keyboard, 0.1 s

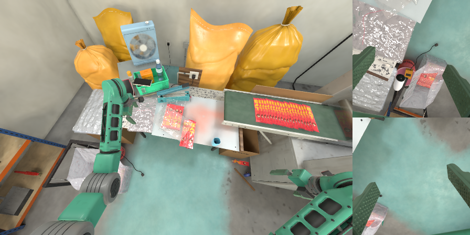R 502 620 -32, 0 100 2, 67 1 -74, 104. L -254 637 335, 4 100 4, 2 4 -100, 104. Base. Camera 942, 0 90 44, 100 0 0

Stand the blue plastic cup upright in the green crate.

R> f10 L> f10
